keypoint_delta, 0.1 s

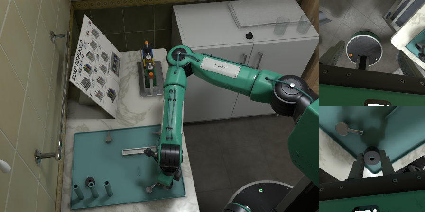R 33 1127 494, -1 100 -1, 41 1 91, 32. L 141 814 174, 0 100 0, -56 0 83, 110. Base. Camera 1175, 0 79 61, 100 0 0

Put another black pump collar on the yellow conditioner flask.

R497466531508501509487500495 L500500500501500501501499501 B500500500
